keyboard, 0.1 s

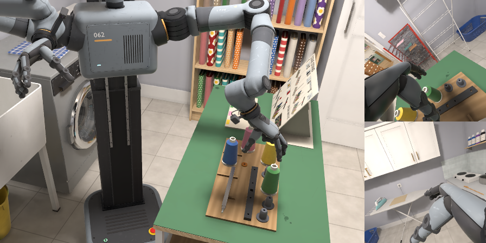R -315 424 819, 56 55 -62, -67 -14 -73, 96, tips 17 -13 122, 29 106 123, 6 107 125, -18 107 121. L 292 717 944, 0 100 0, -97 0 24, 96, tips 17 10 123, 29 -102 125, 6 -103 125, -13 -40 67. Base. Camera 916, 2 54 84, 100 -4 0

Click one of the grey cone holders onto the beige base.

L> d7 f18 s8 x22 thumb 0 -3 0 index 0 4 0 middle 0 3 0
